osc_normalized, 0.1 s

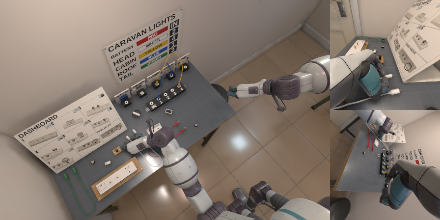R 606 -125 989, 52 -24 -82, 42 91 0, 8, tips 24 38 133, 26 79 135, 9 55 93. L 723 464 799, 59 14 -79, 22 -98 0, 0, tips 26 -42 133, 27 -67 136, 9 -53 84. Base. Camera 366 461 1911, 34 -22 -92, -53 -85 0

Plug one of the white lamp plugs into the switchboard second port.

[0.000, 0.000, 0.000, 0.000, 0.000, 0.000, 0.86, 0.000, 0.000, 0.000, 0.000, 0.000, 0.000, 0.000, 0.000, 0.000, 0.000, 0.000, 0.000, 0.000, 0.000, 0.000, 1.00, 0.000, 0.000, 0.000, 0.000, 0.000, 0.000, 0.000, 0.000, -0.008, 0.000, 0.000, 0.000]
